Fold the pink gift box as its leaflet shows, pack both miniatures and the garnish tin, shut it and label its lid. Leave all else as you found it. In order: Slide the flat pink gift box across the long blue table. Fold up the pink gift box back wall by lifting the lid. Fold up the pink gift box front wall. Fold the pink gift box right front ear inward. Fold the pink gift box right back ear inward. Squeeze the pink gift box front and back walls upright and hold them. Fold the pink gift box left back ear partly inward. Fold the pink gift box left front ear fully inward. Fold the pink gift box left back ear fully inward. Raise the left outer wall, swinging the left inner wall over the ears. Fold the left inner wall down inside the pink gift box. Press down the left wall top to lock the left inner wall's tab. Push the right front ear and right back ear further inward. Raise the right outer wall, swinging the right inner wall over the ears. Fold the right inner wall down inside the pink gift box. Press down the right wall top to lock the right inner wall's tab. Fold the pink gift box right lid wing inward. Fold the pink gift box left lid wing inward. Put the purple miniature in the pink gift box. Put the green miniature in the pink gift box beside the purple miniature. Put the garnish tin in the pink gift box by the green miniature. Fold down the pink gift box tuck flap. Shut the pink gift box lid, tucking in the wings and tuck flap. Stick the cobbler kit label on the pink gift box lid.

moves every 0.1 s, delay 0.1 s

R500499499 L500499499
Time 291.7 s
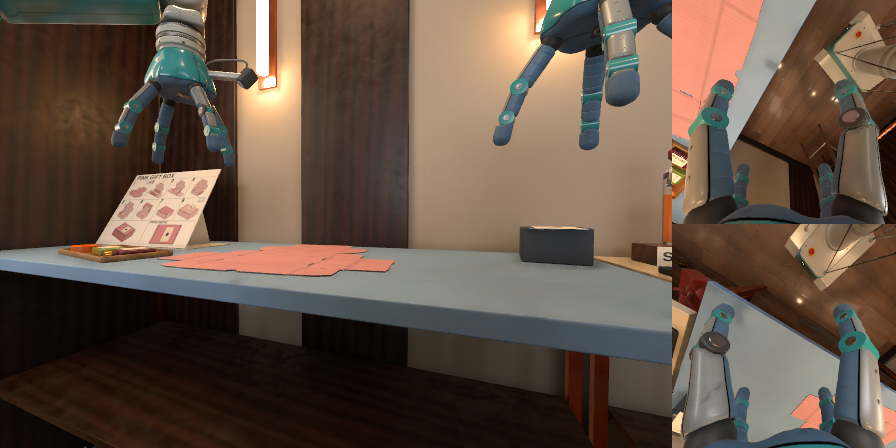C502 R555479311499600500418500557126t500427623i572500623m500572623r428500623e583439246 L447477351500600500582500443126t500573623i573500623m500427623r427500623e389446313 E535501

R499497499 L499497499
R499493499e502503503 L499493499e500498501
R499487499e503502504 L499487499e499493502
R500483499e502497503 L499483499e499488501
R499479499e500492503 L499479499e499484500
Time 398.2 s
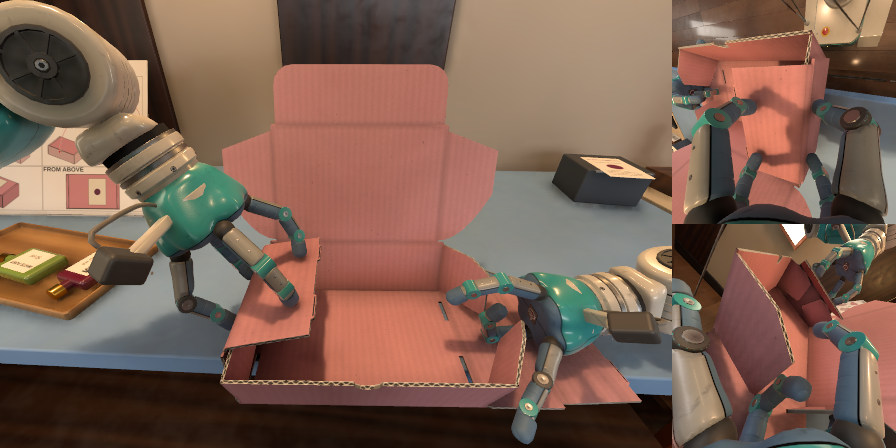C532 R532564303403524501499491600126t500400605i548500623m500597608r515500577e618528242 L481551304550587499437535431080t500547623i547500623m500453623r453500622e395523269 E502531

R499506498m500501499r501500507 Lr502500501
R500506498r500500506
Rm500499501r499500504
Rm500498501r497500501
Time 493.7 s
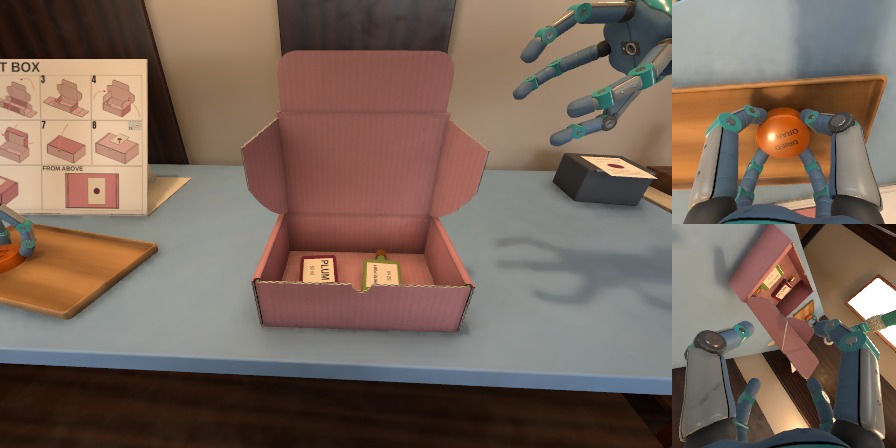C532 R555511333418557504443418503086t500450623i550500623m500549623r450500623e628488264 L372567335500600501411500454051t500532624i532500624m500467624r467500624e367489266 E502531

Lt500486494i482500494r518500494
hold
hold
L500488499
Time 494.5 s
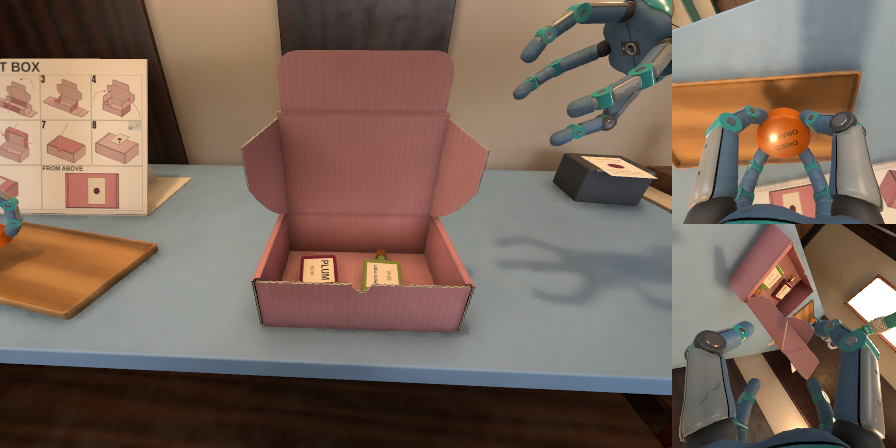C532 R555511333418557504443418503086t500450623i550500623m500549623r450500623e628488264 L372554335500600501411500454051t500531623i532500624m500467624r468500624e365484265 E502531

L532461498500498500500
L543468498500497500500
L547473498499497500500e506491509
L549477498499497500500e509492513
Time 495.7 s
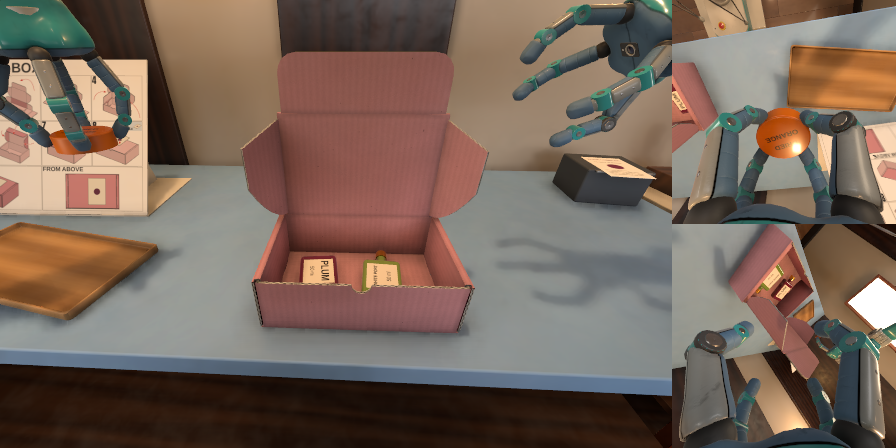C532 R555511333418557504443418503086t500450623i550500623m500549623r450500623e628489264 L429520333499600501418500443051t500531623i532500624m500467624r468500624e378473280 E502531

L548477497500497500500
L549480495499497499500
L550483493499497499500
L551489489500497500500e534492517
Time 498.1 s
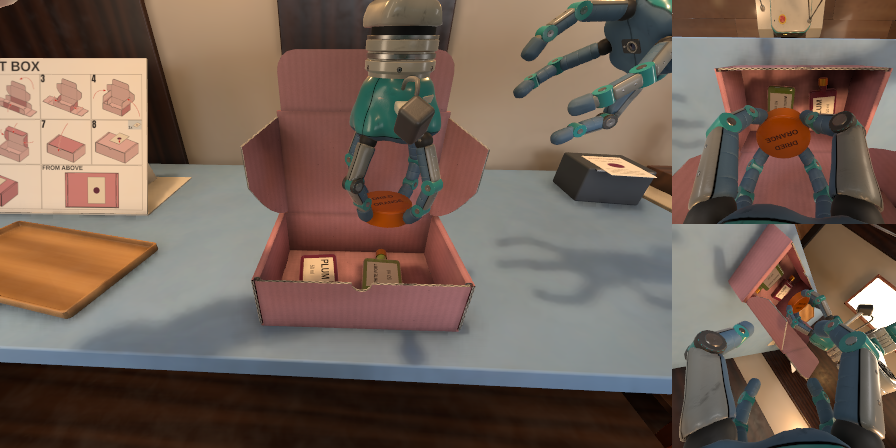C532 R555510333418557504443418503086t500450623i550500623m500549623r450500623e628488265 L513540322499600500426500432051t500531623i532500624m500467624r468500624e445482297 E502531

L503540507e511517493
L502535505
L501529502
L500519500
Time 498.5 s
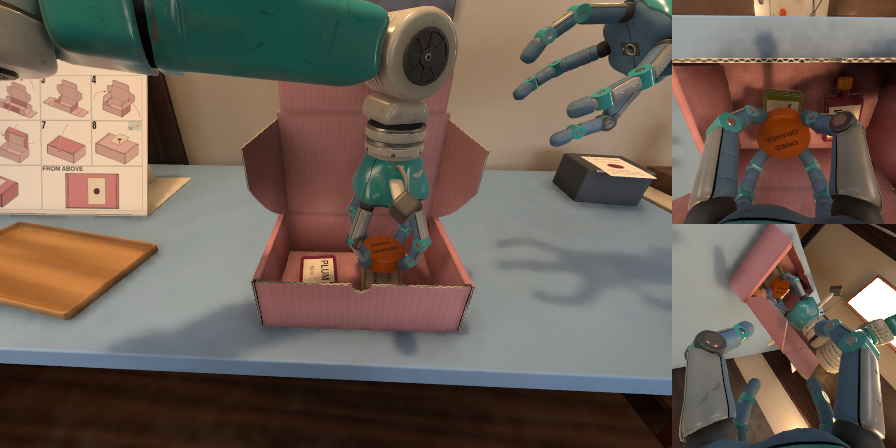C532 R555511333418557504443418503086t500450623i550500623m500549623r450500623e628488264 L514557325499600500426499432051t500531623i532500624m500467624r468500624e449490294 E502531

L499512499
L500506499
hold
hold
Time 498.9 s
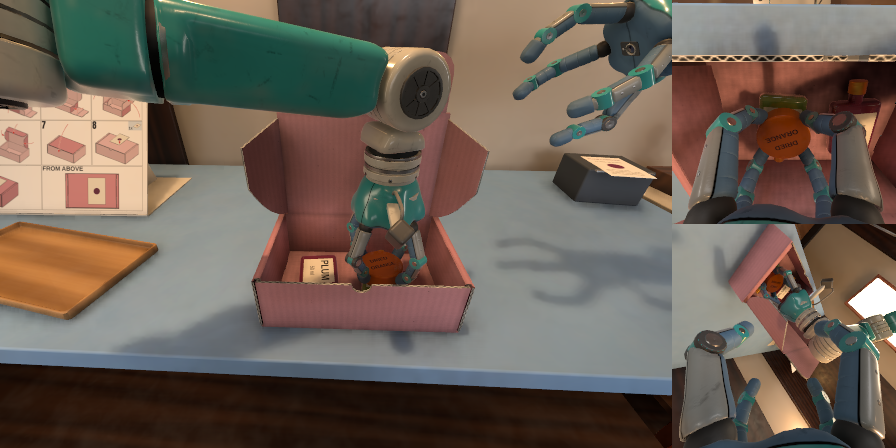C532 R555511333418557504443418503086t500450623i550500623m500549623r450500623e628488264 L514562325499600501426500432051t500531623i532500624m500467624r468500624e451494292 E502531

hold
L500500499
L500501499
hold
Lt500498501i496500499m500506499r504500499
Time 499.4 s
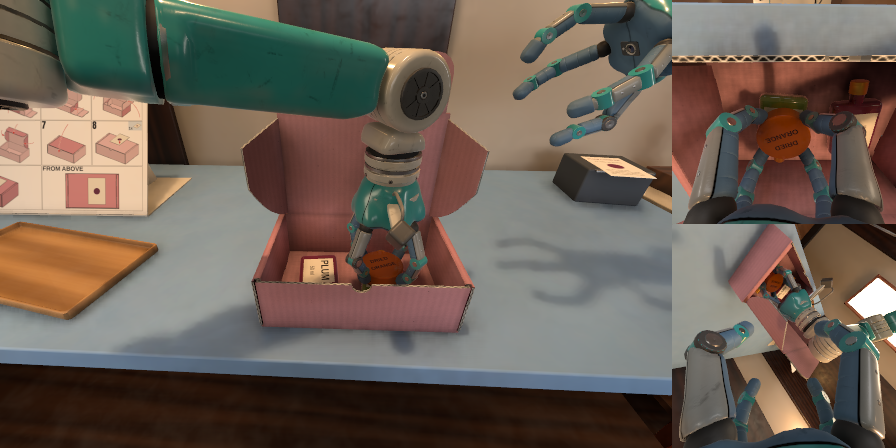C532 R555511333418557504443418503086t500450623i550500623m500549623r450500623e628488265 L514563325499600501426500432052t500532623i533500624m500467624r467500624e451494292 E502531

Lt500496501i494500498m500508498r506500499
Lt500495501i492500497m500511497r508500498
Lt500506500i503500499m500501499r497500499
Lt500514499i508500500m500497500r492500500
Lt500519497i514500500m500492500r487500499
Lt500512497m500491500
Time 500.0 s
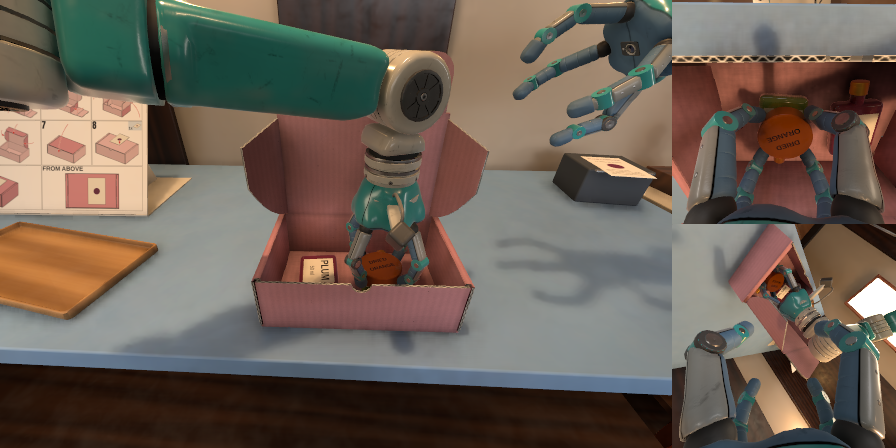C532 R555511333418557504443418503086t500450623i550500623m500549623r450500623e628488264 L514563324499600500426500432061t500541624i537500623m500466623r463500623e451494292 E502531

Lt500499499i503500500m500495500r497500500
Lt500492501i497500500m500499500r502500500
Lt500492501i495500500r504500500
Lr503500500
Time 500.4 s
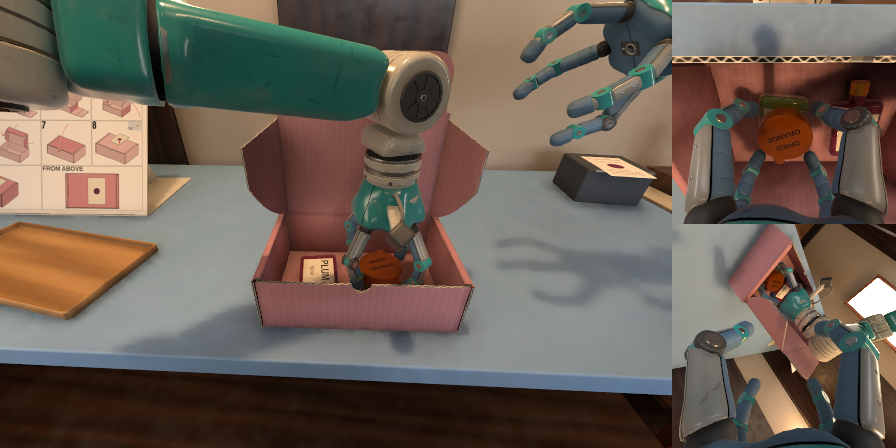C532 R555511333418557504443418503086t500450623i550500623m500549623r450500623e628488264 L514563324499600500426500432070t500543623i543500623m500460623r458500623e451494292 E502531

Lt500498500
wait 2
L500482499t500495500i495500500m500505500r505500500
L499465499
L498460497t500495500i495500500m500505500r505500500
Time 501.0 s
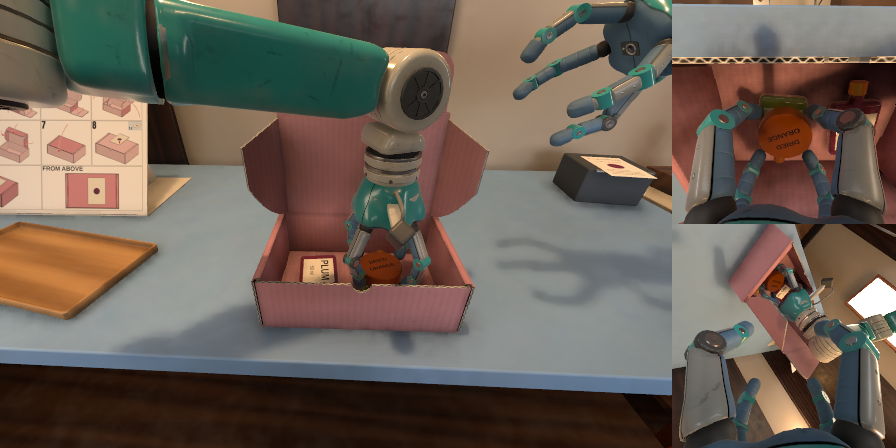C532 R555511333418557504443418503086t500450623i550500623m500549623r450500623e628488264 L514561324499600500426500432065t500539623i540500623m500461623r460500623e450493293 E502531

L497463495t500495500i495500500m500506500r505500500
L497464494t500495500i495500500m500506500r505500500e492479507
L496465495t500495500i495500500m500506500r505500500e492480506
L495465496t500495500i495500500m500506500r505500500
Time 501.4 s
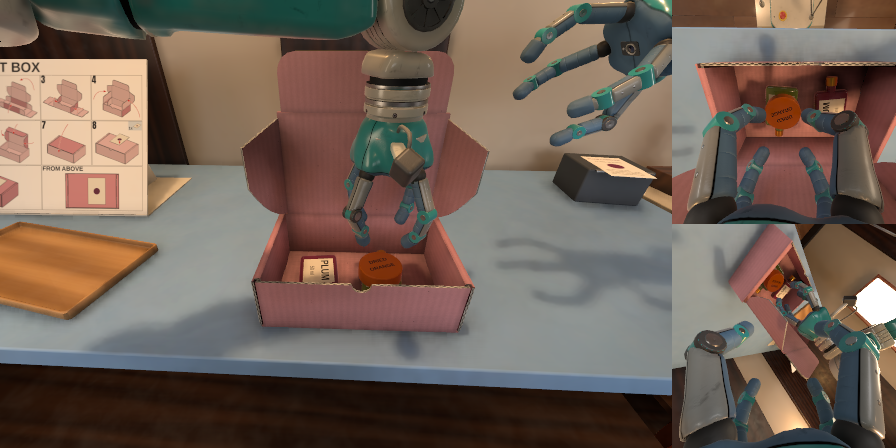C532 R555511333418557504443418503086t500450623i550500623m500549623r450500623e628488264 L513543323499600501426500432050t500532623i533500623m500468623r467500623e445483297 E502531

L496465496t500496500i495500500m500506500r505500500
L496464497t500496500i495500500m500506500r505500500
L495464499t500496500i495500500m500506500r505500500
L494465500t500496500i495500500m500506500r505500500
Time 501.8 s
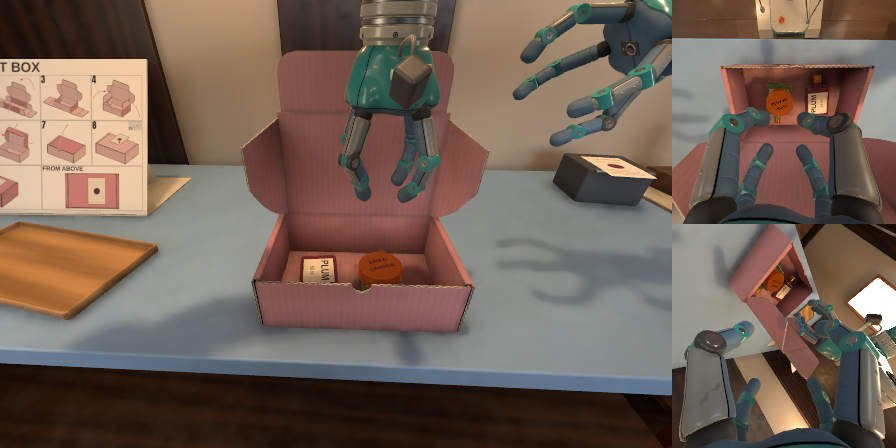C532 R555511333418557504443418503086t500450623i550500623m500549623r450500623e628488264 L511530322499600501426500432040t500527623i528500623m500474624r472500623e443477298 E502531

L495465500t500496500i495500500m500506500r505500500
L495465501t500496500i494500500m500506500r505500500
L495465502t500496500i494500500m500506500r505500500
L495465503t500496500i494500499m500506499r505500500
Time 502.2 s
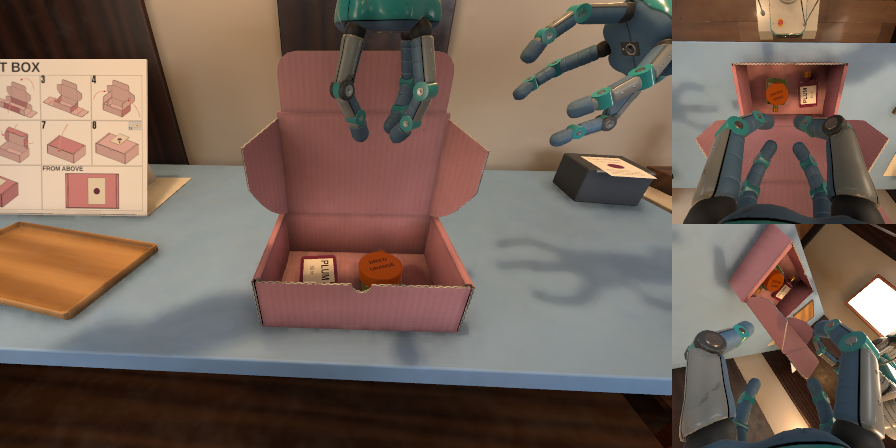C532 R555511333418557504443418503086t500450623i550500623m500549623r450500623e628488264 L509513323499600500426500432027t500522623i522500623m500481624r478500623e441468299 E502531

L495466504t500496500i494500499m500506499r505500500
L496470511503500500500t500496500i495500500m500506500r505500500
L498475519505500500500t500496500i496500500m500505500r505500500e503480497
L499480524507500500500t500496500i496500500m500505500r505500500
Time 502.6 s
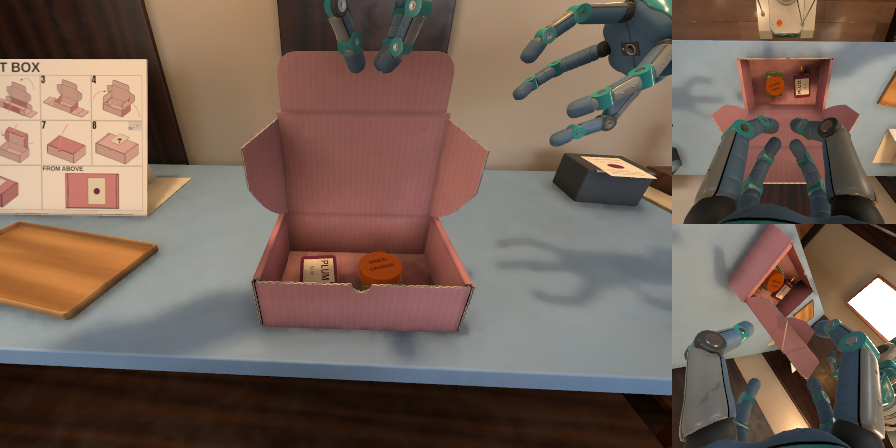C532 R555511333418557504443418503086t500450623i550500623m500549623r450500623e628489264 L507500327499600503426502432016t500517623i516500623m500488623r483500623e442460298 E502531

L499483527508500500500t500495500i495500500m500506500r505500500
L500487529508500499500t500495500i495500500m500506500r505500500
L501490529508500499500t500495500i495500500m500506500r505500500
L501494518505500500500t500495500i495500500r506500500
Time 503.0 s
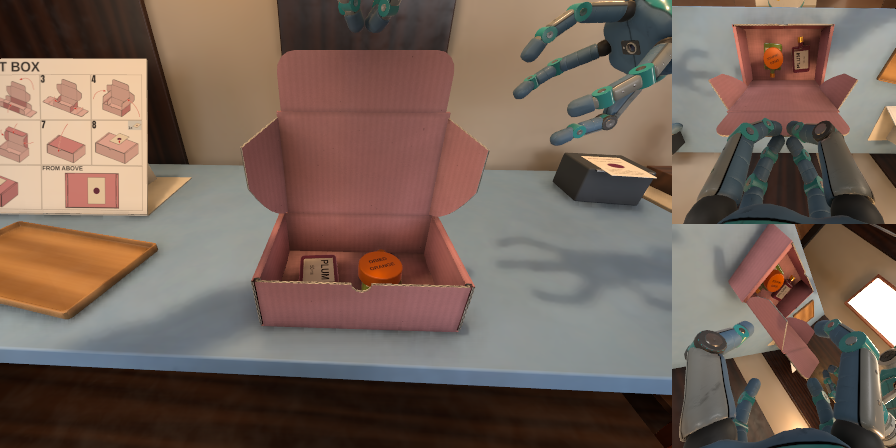C532 R555511333418557504443418503086t500450623i550500623m500549623r450500623e628488264 L507494340500599514427509433005t500512623i511500623m500493624r488500623e446455297 E502531

Lt500495500i494500500r506500500
L500499499501500500500t500495500i494500499m500503499r507500499
Lt500495500i493500499r507500499
L500499499t500497499i493500497m500506497r507500497
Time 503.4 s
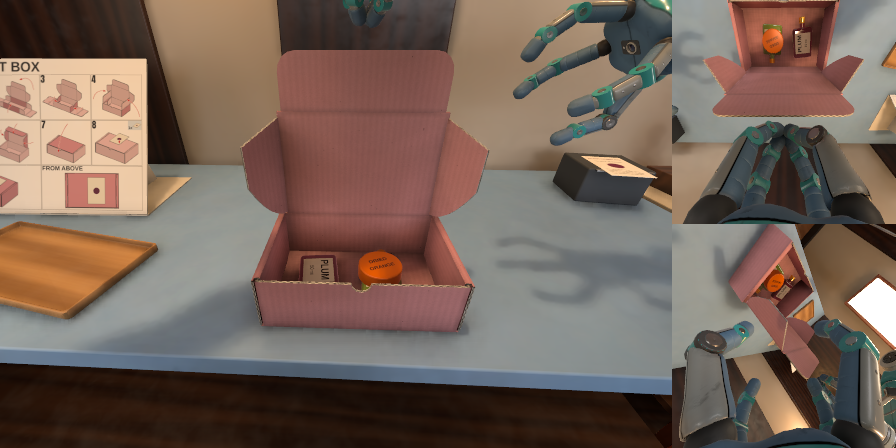C532 R555511333418557504443418503086t500450623i550500623m500549623r450500623e628488264 L507493343500599517427512433000t500507624i509500625m500494625r491500625e447455296 E502531

L500499499t500495497i490500495m500509495r510500495
L501503499t500495497i490500495r510500495
L501508499r510500495
L501512499
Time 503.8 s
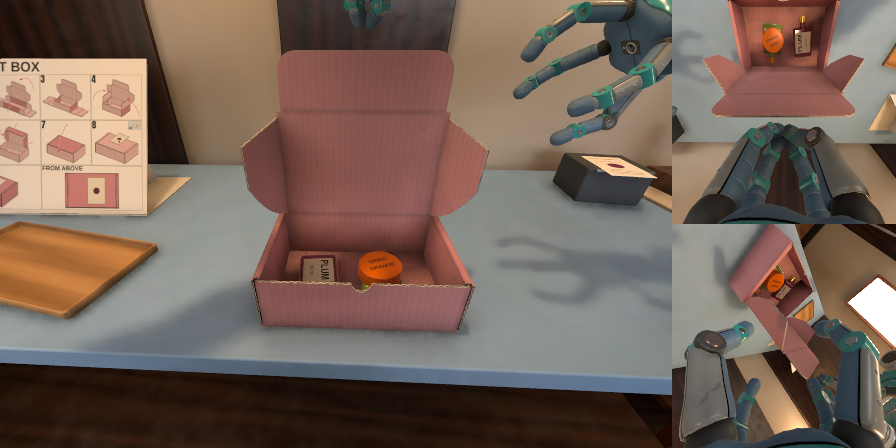C532 R555511333418557504443418503086t500450623i550500623m500549623r450500623e628488264 L507494343500599517427512433000t500506624i508500625m500494625r492500625e447456297 E502531

L500513499
L499508499
L499502499m500508495r509500495
hold
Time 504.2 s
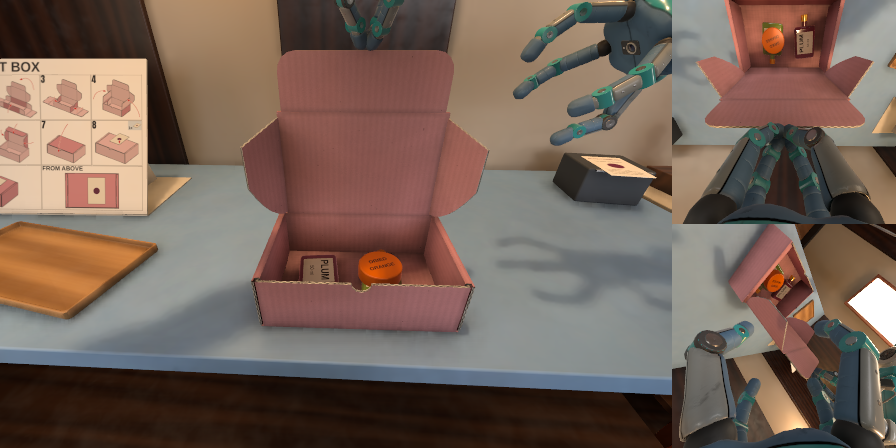C532 R555511333418557504443418503086t500450623i550500623m500549623r450500623e628488265 L507498343500599517426512433000t500507624i507500624m500494625r492500625e446458297 E502531

Li492500495
L499502498501500501500i492500496m500508496
L499504490504500500500m500507496
L498507481507500500500i493500496
L497510476509499500500t500490494i485500491m500515490r516500490
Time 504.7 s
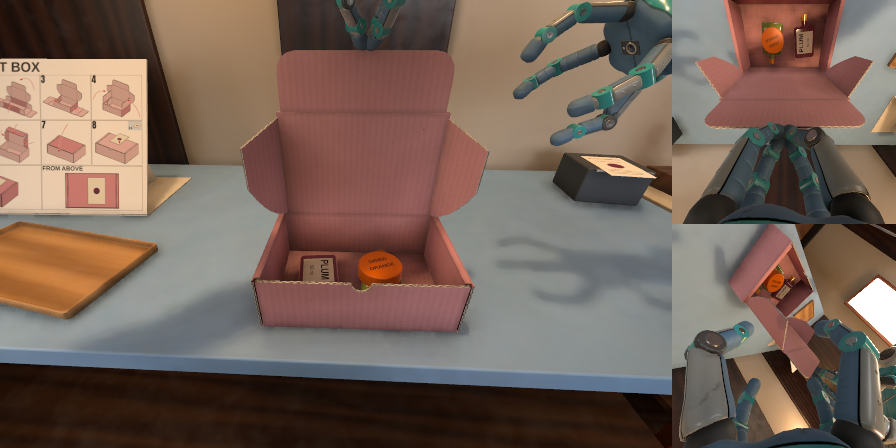C532 R555511333418557504443418503086t500450623i550500623m500549623r450500623e628488265 L507498342500598520426514434000t500507624i507500624m500494624r492500625e444458298 E502531

L498515476511499500500t500479484i469500475m500531474r532500473
L498520479513500500500t500470473i459500457m500541455r542500455
L497524482513500500500t500470473i459500456m500541454r542500453e487508502
L497529487513499501500
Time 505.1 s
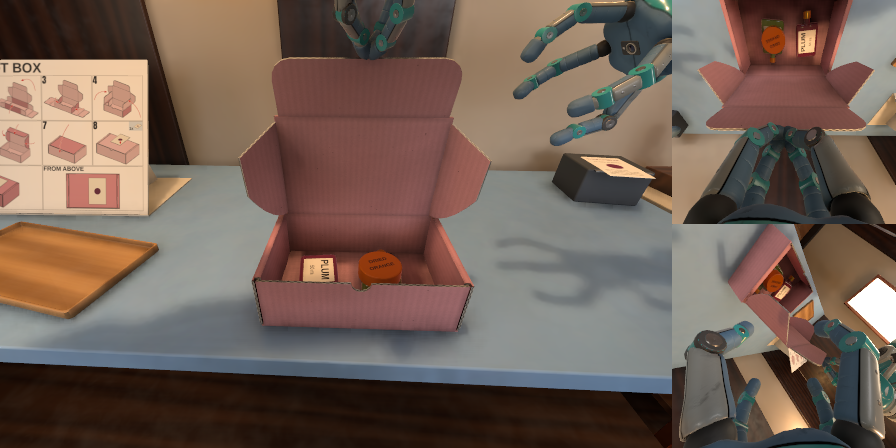C532 R555511333418557504443418502086t500450623i550500623m500549623r450500623e628489265 L507501332501593537427526437000t500504622i505500622m500495623r494500624e436460299 E502531

L497530491514499501500m500550455r541500454
L497528493515500500500t500473476i460500460m500548459r540500458
L498526496516500499500t500476480i463500466m500544465r537500465
L499525500516500499500t500478484i466500472m500540467r534500471
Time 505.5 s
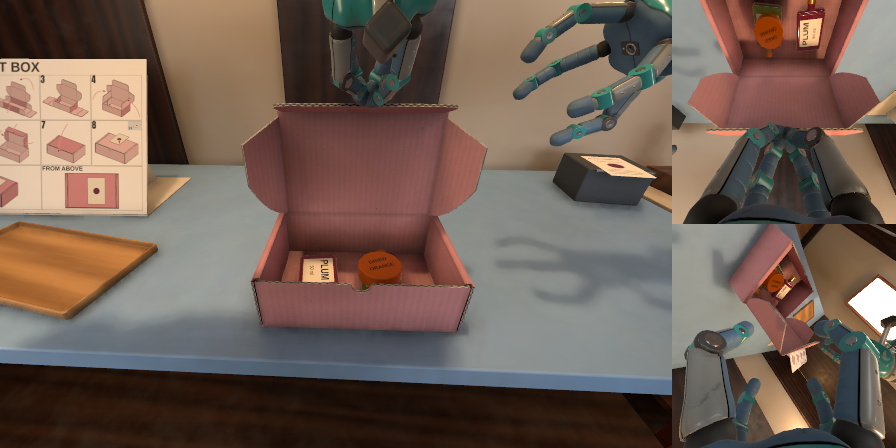C532 R555511333418557504443418503086t500450623i550500623m500549623r450500623e628488265 L507513327502581558427541445000t500504622i506500623m500497627r494500623e434466299 E502531

L499524503517500500500t500477483i465500469m500534462r535500469
L500522506517499500500t500477482i464500468m500535461r536500468
L500517506515499499500t500476481i464500466m500536460r537500466
L499501499505500500500t500481486i470500475m500530471r530500475
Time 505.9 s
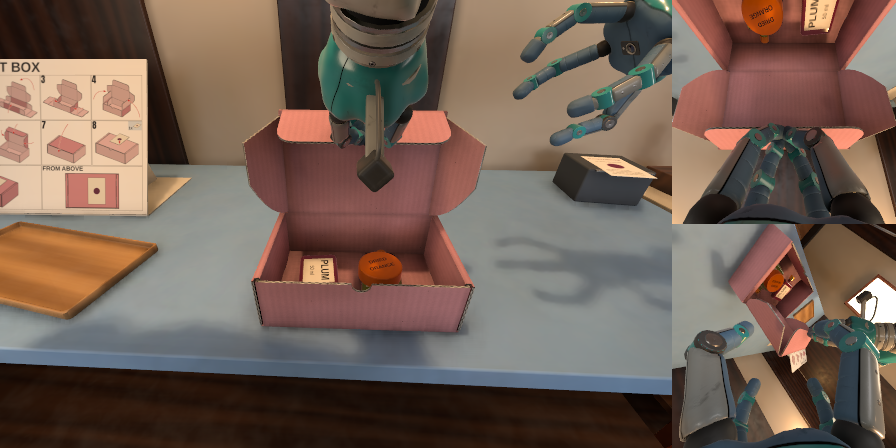C532 R555511333418557504443418503086t500450623i550500623m500549623r450500623e628488265 L507521329502567574427552455000t500505622i506500624m500496626r494500624e435471299 E502531

L499483491493500500500t500487491i478500484m500522482r522500484e498488500
L499469490487500500500t500494496i488500493m500513491r512500492e495477501
L499462493486500501500t500498498i495500497m500506495r506500496
L500458498486500501500t500498498
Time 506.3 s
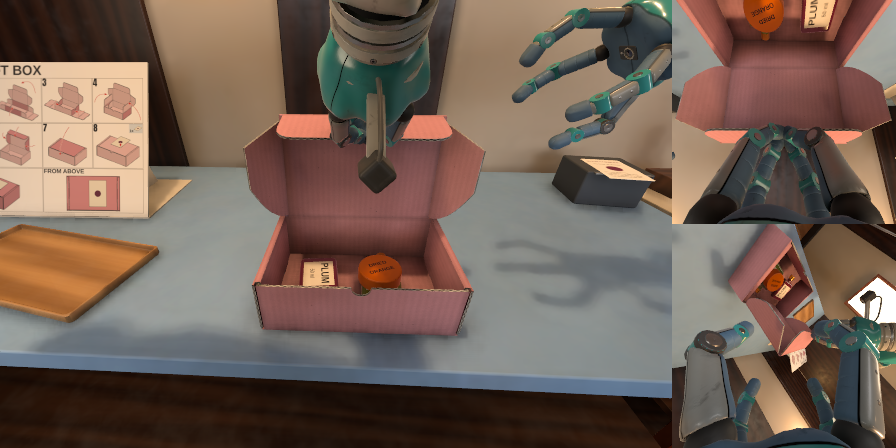C532 R555512333418557504443418502086t500450623i550500623m500549623r450500623e628489264 L507517327502570571428551453000t500505623i506500624m500494625r494500624e435468299 E502531

L501456501487500500500r507500497
L500472500492500500500t500497498r507500497
hold
Lm500507496
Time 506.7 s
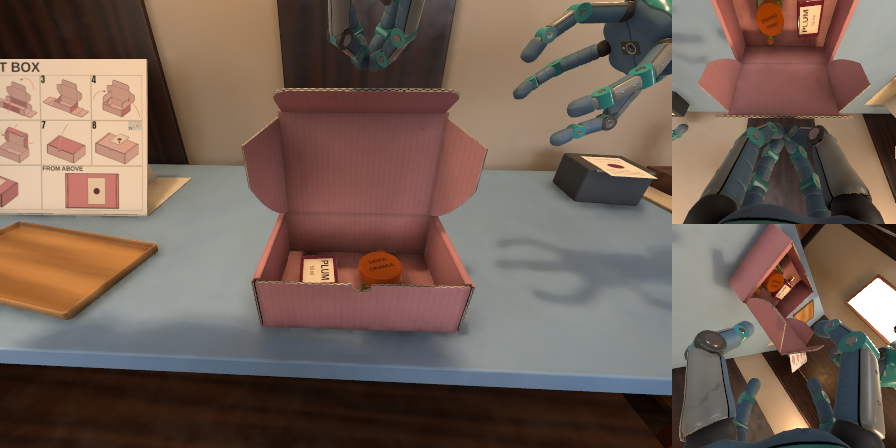C532 R555511333418557504443418502086t500450623i550500623m500549623r450500623e628488264 L506501326502582558427541445000t500507622i507500624m500493624r493500624e433458299 E502531

L500499500500500500500t500497498i494500497
hold
hold
L481495501493509495500t500498498i495500497m500506496r506500496
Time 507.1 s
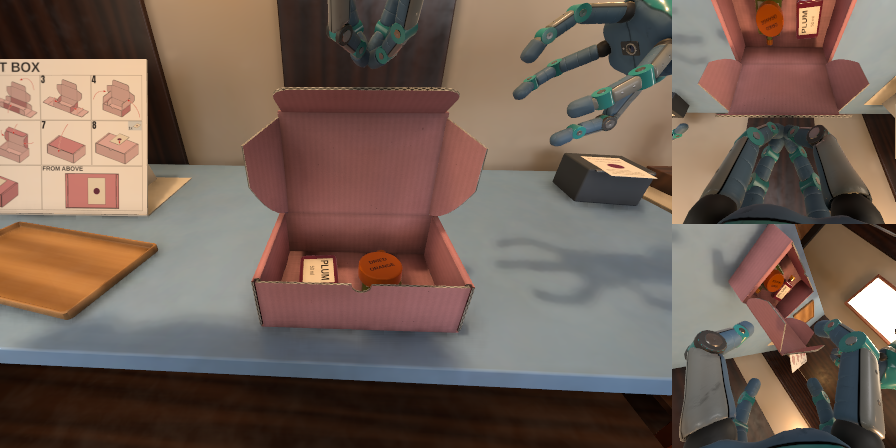C532 R555511333418557504443418503086t500450623i550500623m500549623r450500623e628488264 L506501326502582557427540444000t500507622i507500624m500493624r493500624e433458299 E502531

L463491503485518490500t500509501i507500500m500494500r494500500
L453490505482521487500t500530503i529500503m500471502r471500502
L454490504482521487500t500539501i542500500m500458500r458500500
L458491504482521487500t500535499i539500499m500461499r461500499
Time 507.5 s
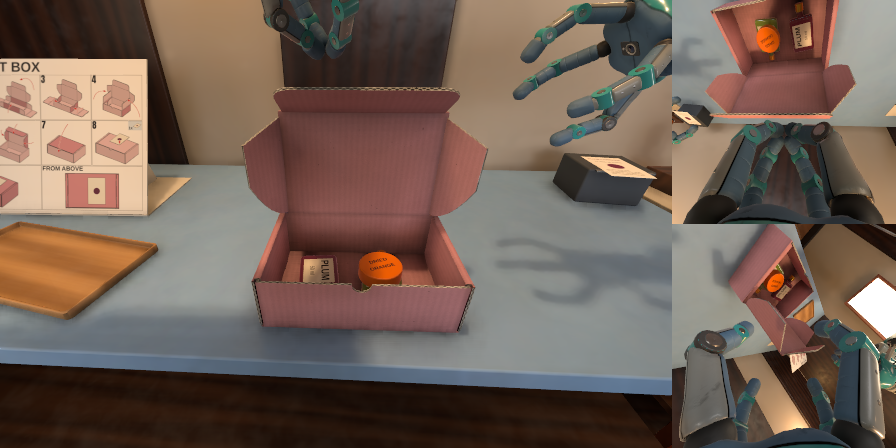C532 R555511333418557503443418503086t500450623i550500623m500549623r450500623e628488264 L495499327522589539422540453016t500516624i514500624m500487624r487500624e412462297 E502531

L459493505483521487500i524500497r476500497
L459499507488521486500m500489498r489500498
L461507509494520483500t500502500
L464517511503518480500
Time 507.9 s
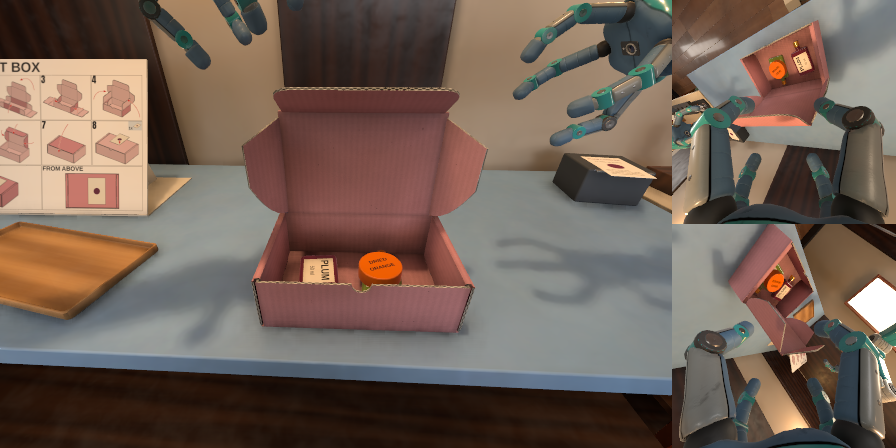C532 R555511333418557504443418503086t500450623i550500623m500549623r450500623e628488264 L475497330551586504419550470088t500551623i551500624m500450624r450500623e389474288 E502531

L466525513510516478500i499500500r500500499
L468529514513515477500i499500500r501500500
L471529514512513478500m500501500
L482518509508508486500t500499500i499500500
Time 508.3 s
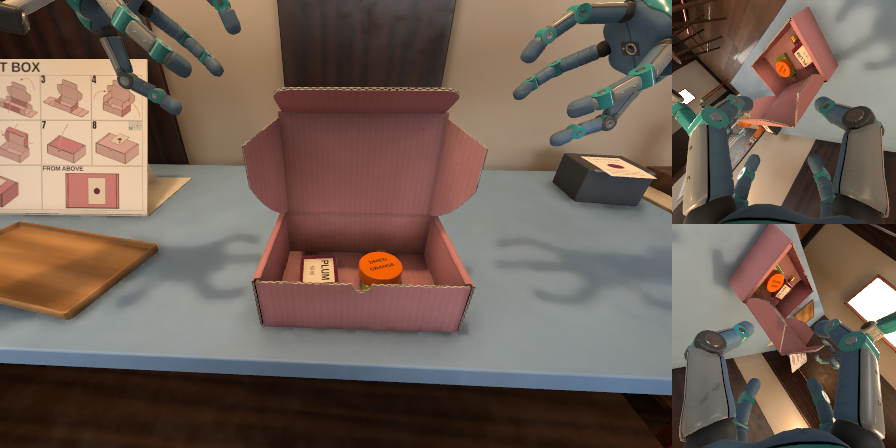C532 R555511333418557504443418503086t500450623i550500623m500549623r450500623e628488264 L461508336577564499436577495088t500551623i551500623m500449623r450500623e380493278 E502531

L494506503
hold
hold
hold
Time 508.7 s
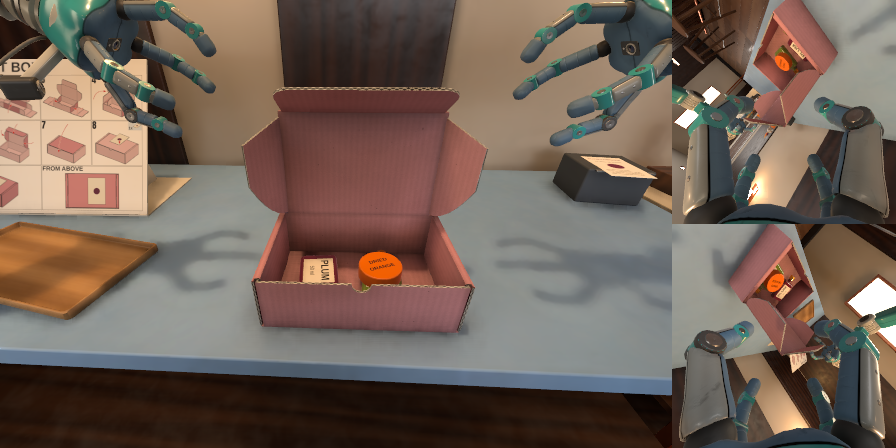C532 R555511333418557504443418503086t500450623i550500623m500549623r450500623e628488265 L458511337582557498443582502087t500550623i550500623m500450623r450500623e380495277 E502531

hold
R481498501 L520497497500501500500e507497507
R462498503 L538498496
R457503503 L543503496
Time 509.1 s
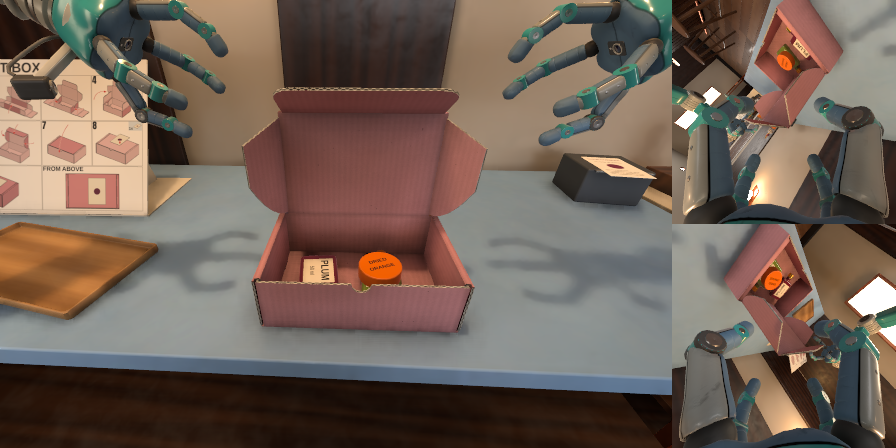C532 R547511333418557503443418503086t500450623i550500623m500549623r450500623e625489268 L466511337582558497443582502086t500550623i550500623m500450623r450500623e383495280 E502531

R461510500 L539509496
R466514497 L535513494
R470516495e489508507 L530517492
R475518491502500500500 L524519489502500500500
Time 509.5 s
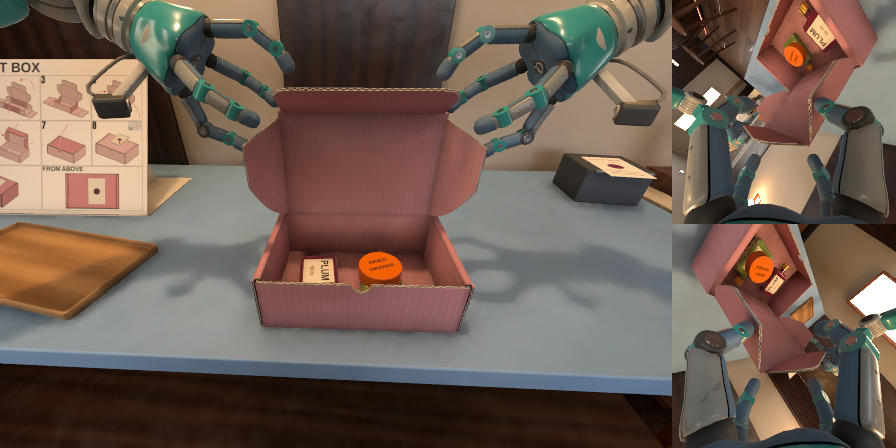C532 R532517333418557503443418503086t500450623i550500623m500549623r450500623e618493273 L481517334582558497442582502086t500550623i550500623m500450623r450500623e390499283 E502531

R480518487505500500500 L518519486505500500500
R488519481511500500500 L511518480511500500500
R495520476517500499500t500501500 L503519476517500499500
R499520475519500499500 L499519475519500499500e479514477
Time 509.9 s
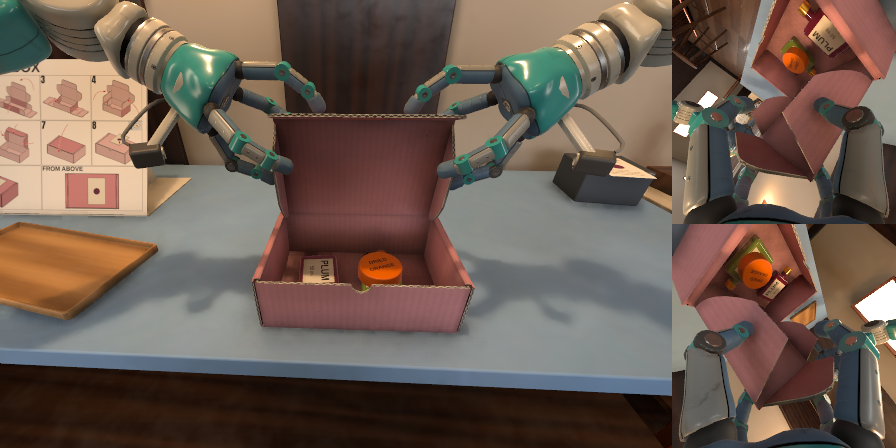C532 R527524327418557510442419493088t500450623i550500623m500551623r450500623e619497270 L486525328582558504442581512086t500550623i550500623m500450623r450500623e390503280 E502531

R499521476520500499500 L499520477520500499500
R499522478520500499500m500498500 L500521479520500499500
R499523480519500498500 L499522480519499500500
R499523481517502494500m500497500 L499522481517498504500
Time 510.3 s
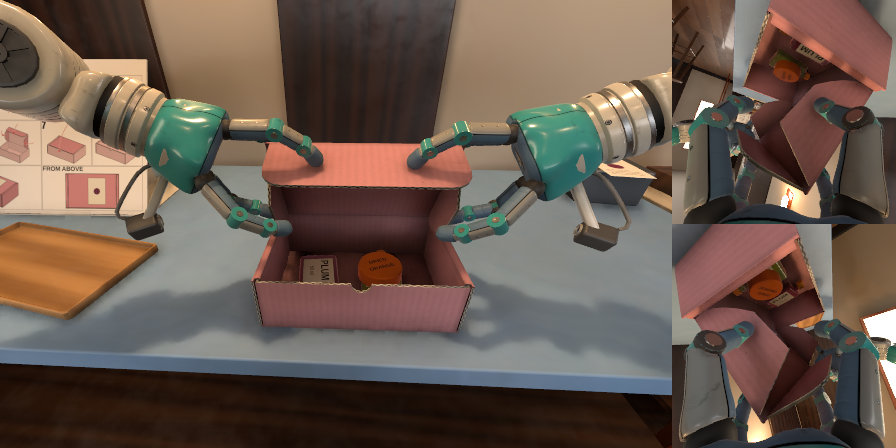C532 R526534317420552529441426467088t500450623i550500623m500551623r450500623e627503258 L486535318582552523443573538087t500550623i550500623m500450623r450500623e381512268 E502531

R499520483515504492500 L499519483515496506500
R499511490509503495500m500497501r501500500 L500510490509497504500
R500503496503501498500 L500502496t500497500i495500500m500504500r505500500
R500500500r503500500 L500499500t500493500i490500499m500510499r511500499
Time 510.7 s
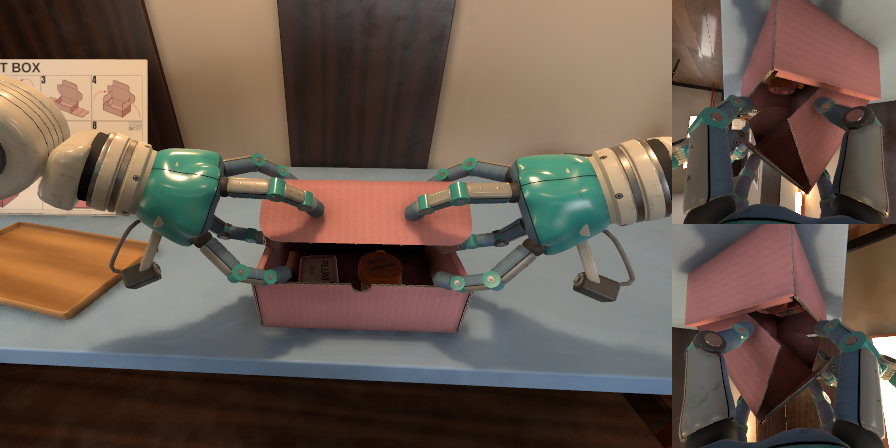C532 R526540313424553539435436460087t500450623i550500623m500550623r448500623e628508254 L486540314578553533438564545087t500551623i550500623m500450623r449500623e380517263 E502531

hold
Rt500503500i496500500m500494500r506500500 Lt500493500i492500500m500508500r510500500
Rt500507500i490500499m500490499r510500500 Lt500494500i495500500m500507500r510500500
Lt500496500i498500500m500504500r508500500
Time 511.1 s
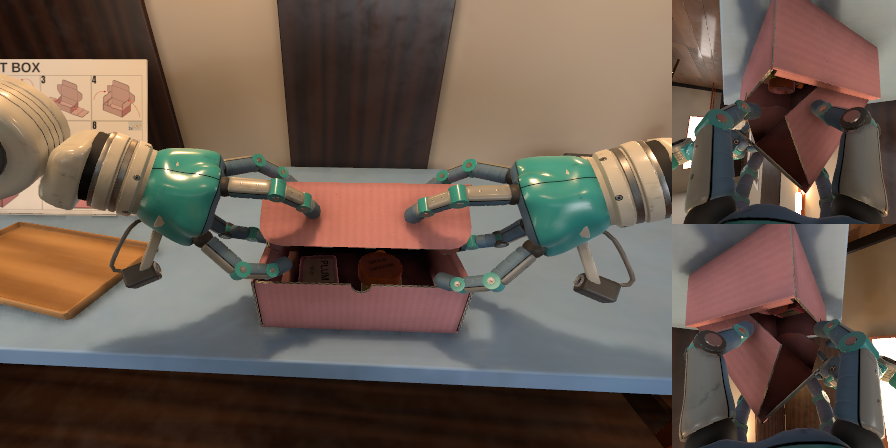C532 R526540313425553539434436460085t500450623i549500623m500549623r449500623e628508254 L486540314578553533438564545076t500546623i540500623m500456623r453500623e380517263 E502531

Rt500507500i492500500m500491500r510500500 Lt500499500i502500500m500501500r505500500
Ri496500500m500493500 Li504500500m500499500r503500500
Rt500502500i500500501m500496500r506500500 Lt500501500i505500500m500497500r502500500
Ri503500500m500498500r504500500 Lt500501500r501500500
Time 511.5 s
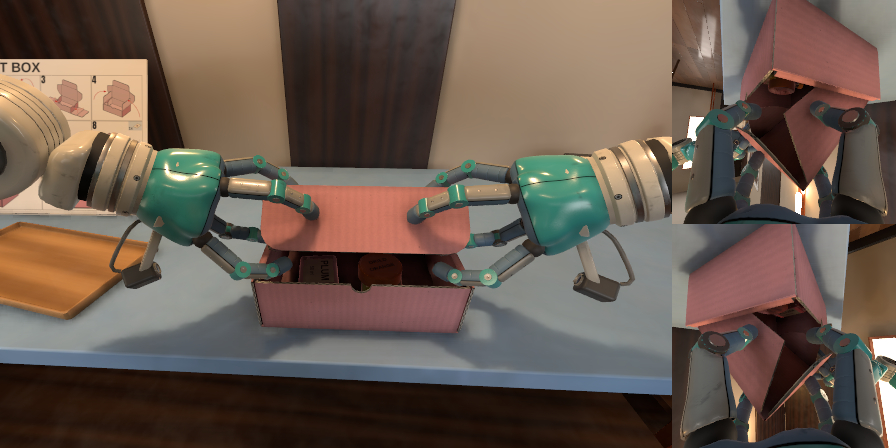C532 R526540313425553539434436460076t500455623i540500623m500545623r453500623e628508254 L486541314578553533438564545074t500545623i541500623m500457623r455500623e380517263 E502531

Rt500499500i504500500m500499500r502500500 Lt500501500i503500501
Ri504500500 L500499499501500500500t500501500r500500499
Rt500499500i504500500m500499500r501500500 Li502500500m500499500
Rt500499500m500499500
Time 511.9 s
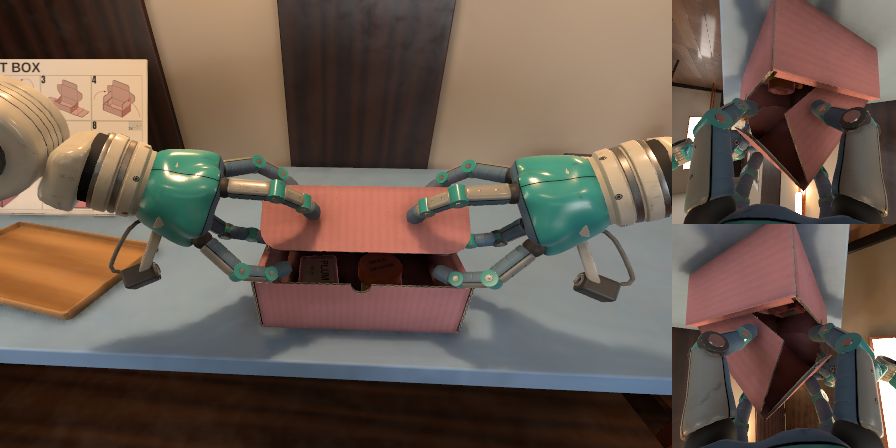C532 R526540313425553539434436460079t500454623i544500623m500546623r452500623e628508254 L486541314578553534437563545078t500546623i545500624m500455623r453500623e380517263 E502531

Rm500500501r501500500 Lm500499500
R500499500i502500500 Li501500500
Rr501500500 Lm500499500r500500501
Rt500499500m500499500
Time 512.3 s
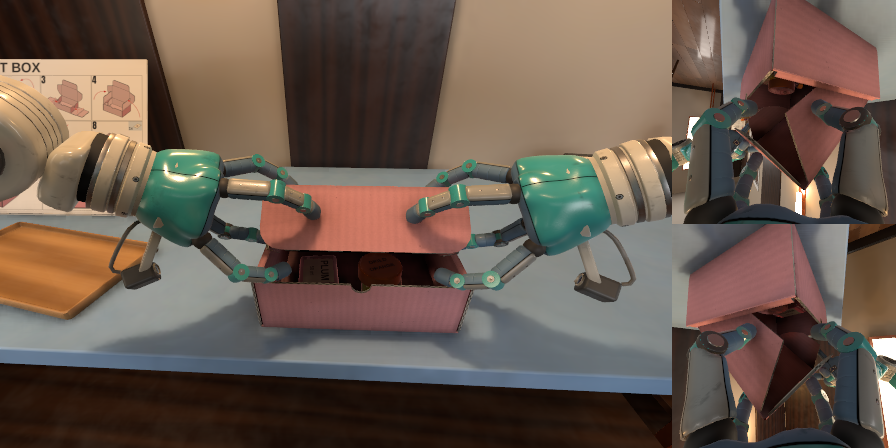C532 R526540313425553539434436460081t500453623i546500623m500547624r452500623e628507254 L486541314578553534437563546079t500547623i546500623m500454623r453500623e380517263 E502531

Lt500501500m500499500
Rr500499500 L489496498t500503501i503500501m500497501r498500501
L468492494t500512502i512500502m500487502r489500502
Ri501500500m500499500 L452488493t500521501i523500501m500478501r478500501
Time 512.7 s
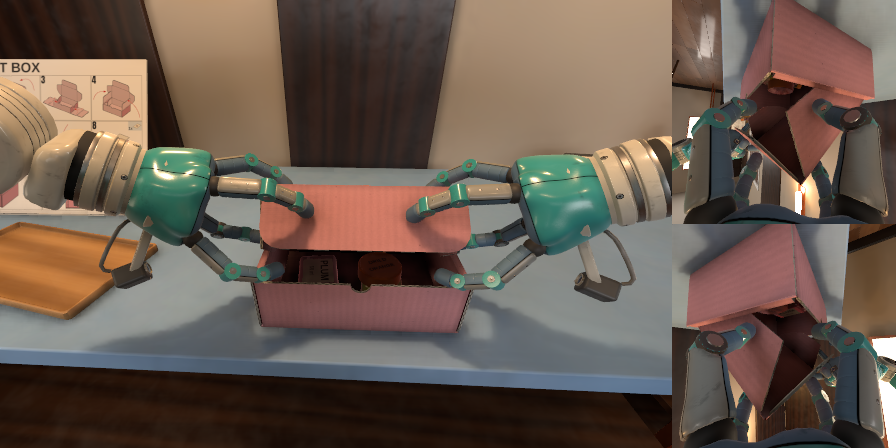C532 R526540313425553539434436460083t500452623i547500623m500548623r451500623e628507254 L479539313578553534437563545087t500551624i549500624m500450624r450500624e374513260 E502531

L447486498t500520500i523500499m500477499r477500499
L461486514500500501500
L484489533t500507498
L500491546501500502500r498500499
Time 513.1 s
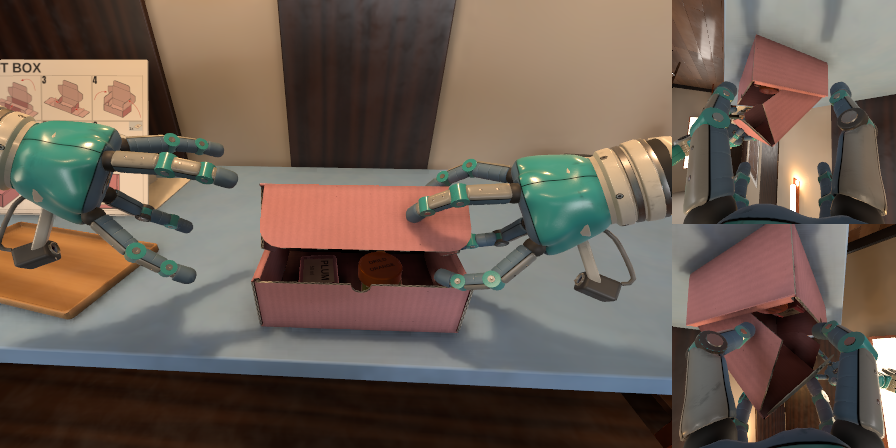C532 R526540313425553539434436460083t500452623i547500623m500548623r451500623e628508254 L463534319577554534437563545126t500571624i571500624m500428624r428500624e365499257 E502531

L505492550
L505492550501499502500
L504492549501499502500
L505492548501499503500
